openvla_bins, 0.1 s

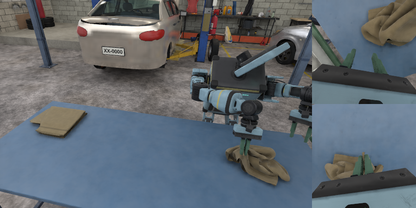R 401 220 867, -10 98 16, -98 -13 16, 6. L 679 158 898, -7 96 28, -56 -27 78, 49. Base. Camera 1588, 2 -86 -51

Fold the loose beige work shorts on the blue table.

124 119 127 126 128 128 16 128 128 128 128 128 128 113 128 128 128
